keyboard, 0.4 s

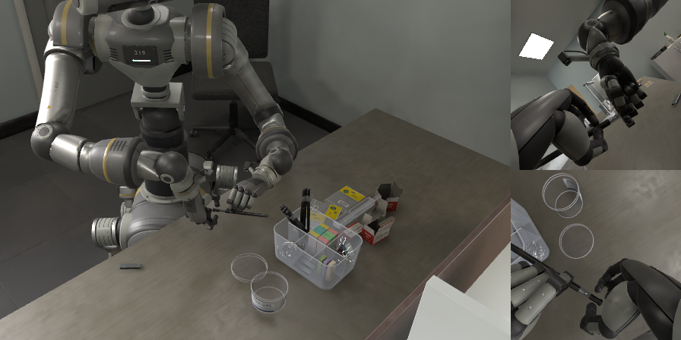R -75 836 965, 56 54 63, -10 80 -60, 10, tips 15 23 90, 15 54 91, 6 37 56, -9 35 48, -19 35 44. L -39 824 940, -41 71 -57, 40 70 59, 0, tips 15 -31 90, 16 -46 91, 5 -38 53, -9 -36 47, -18 -35 43. Camera 1696, 1 59 81, 100 -2 0

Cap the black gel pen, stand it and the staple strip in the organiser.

R> a15 r7 s7 thumb -1 3 1 middle 0 -1 4 ring 0 -1 4 little 1 -2 4
